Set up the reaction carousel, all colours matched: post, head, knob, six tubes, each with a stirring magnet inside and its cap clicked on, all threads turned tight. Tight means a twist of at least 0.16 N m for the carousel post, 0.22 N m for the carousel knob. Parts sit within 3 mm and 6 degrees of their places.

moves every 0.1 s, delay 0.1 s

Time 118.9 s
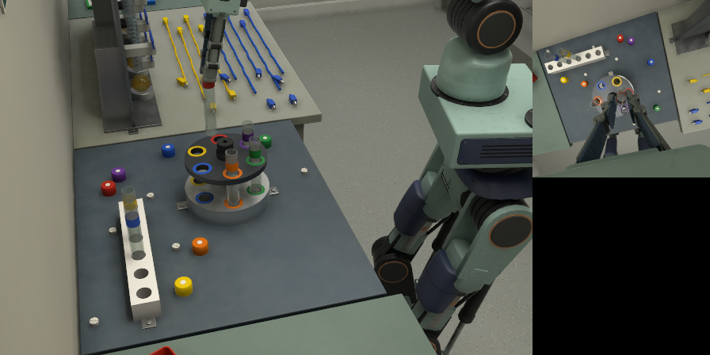C536 R473640532482598495476500597023e566533530

R503506503
R501503501
hold
hold
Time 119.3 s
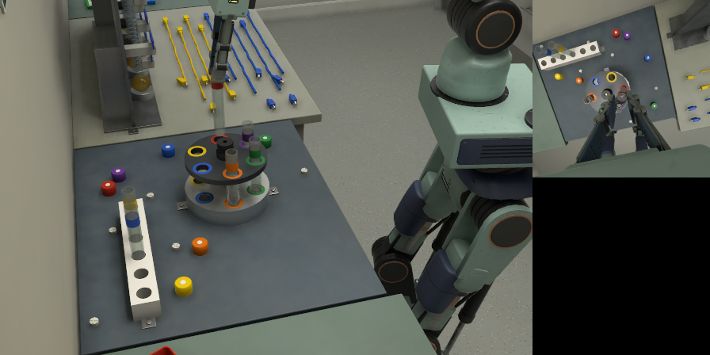C536 R476642534483598496476500597023e566533531

R500500500
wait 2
R500505501
R499510501
R499514500
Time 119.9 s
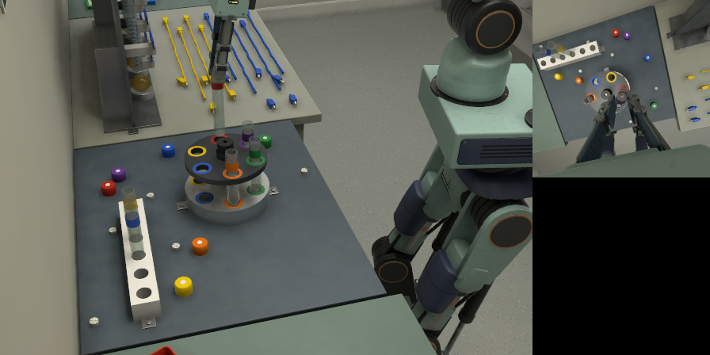C536 R476643535483598496476500597023e566533531

R500516500e492503495
R500523500e489505495
R500530500
R500533500
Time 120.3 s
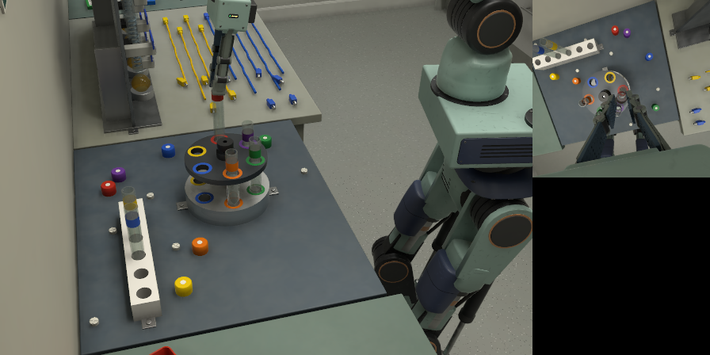C536 R475651535483598496476500597023e562535530

R500532500
R500529500
R500524500
R500518500
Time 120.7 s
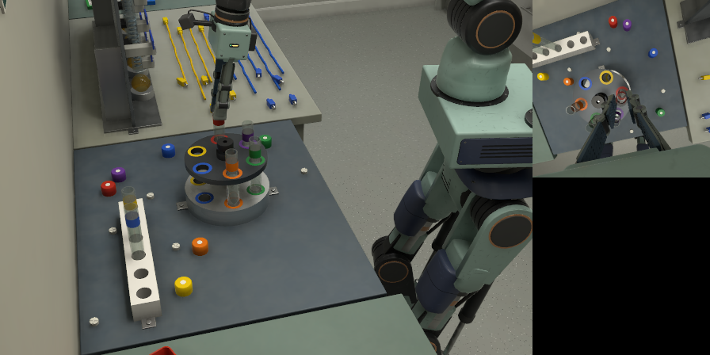C536 R475665535483598496476500597023e555539530

R500512500
R500506500
hold
hold
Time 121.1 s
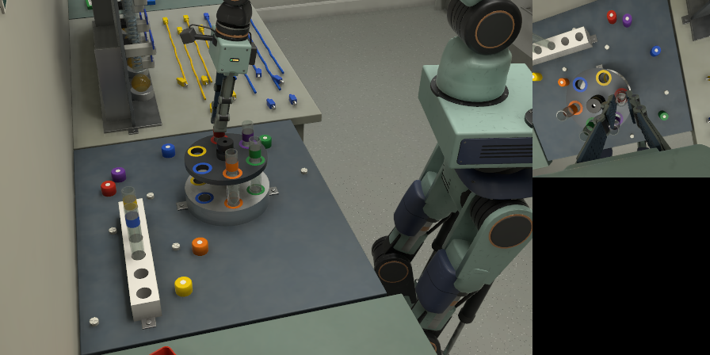C536 R475670535483598496476500597023e551541530

R500501500501500500512
hold
hold
R500500500
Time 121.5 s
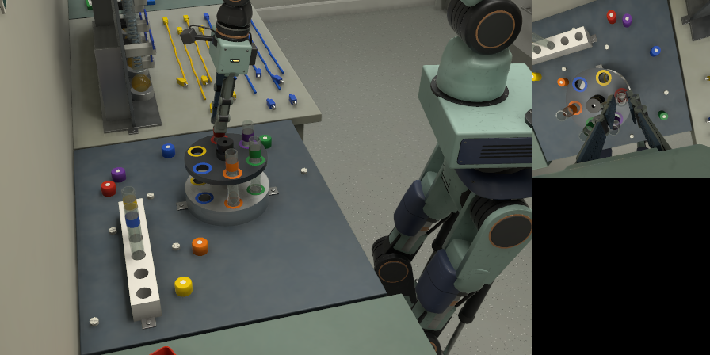C536 R475671535483598497476499597030e551541529

hold
hold
hold
R500493500
R500486499
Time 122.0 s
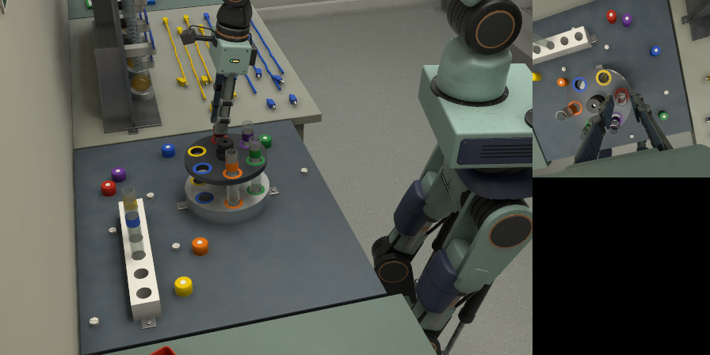C536 R475670535483598497476499597035e551541529

R497479492
R492477483
R485482469499500501500
R479488459499500502500
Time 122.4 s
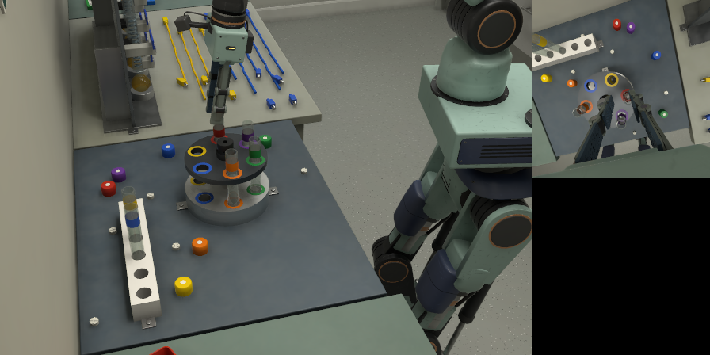C536 R473662530482598497476499597035e555539528

R477493452
R476496451500500502500
R477498452499500502500
R477499452499500502500
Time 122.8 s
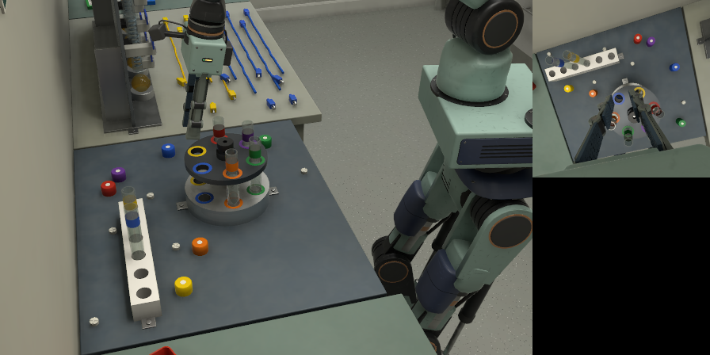C536 R463659509480598496476499597035e552542520

R477501453499500502500
R476501451499500502500
R476501451499500502500
R477502453499500502500
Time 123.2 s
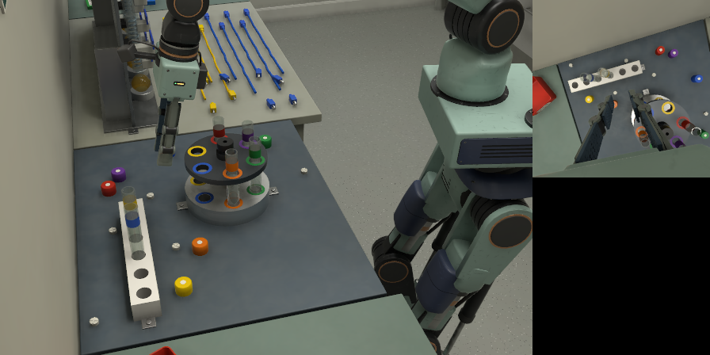C536 R452659488478597495477499597035e545549510

R478504455499500502500
R480506461499500502500
R486507472
R492506485499499502500
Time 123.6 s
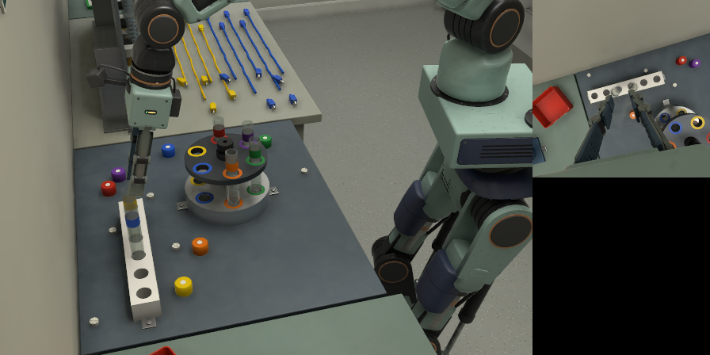C536 R443661469476597495477500597035e539560501

R497504494
R499502498
hold
hold
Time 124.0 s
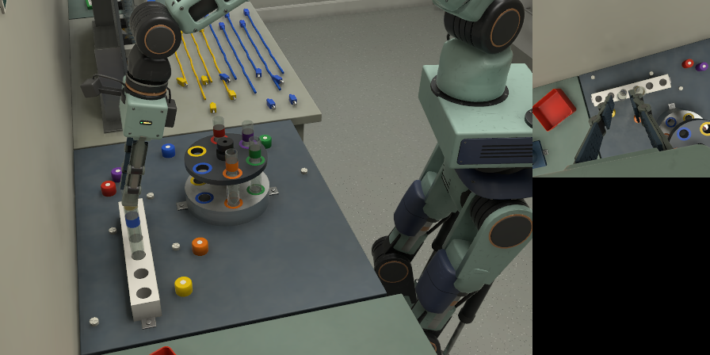C536 R442663466475597494476500597035e537563499

hold
R500500500
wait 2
R501505499
R501510499
R501517499
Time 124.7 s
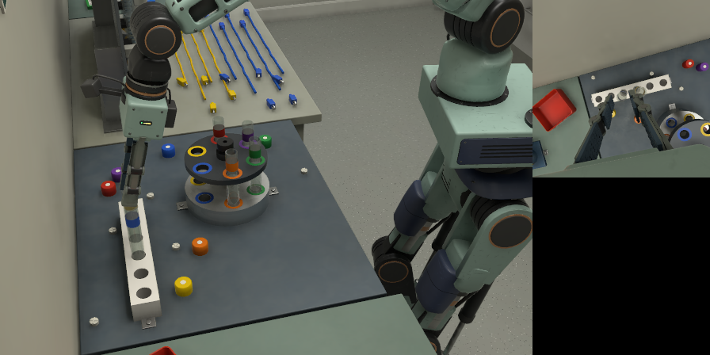C536 R442663466475597494476500597035e537563499

R500520500
R500518500
R500513500
hold
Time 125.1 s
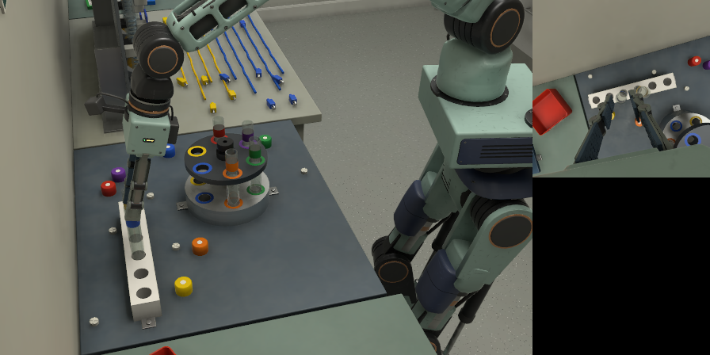C536 R442671466475597494476500597035e535566498

R501502500
hold
R500500500500501500465
hold
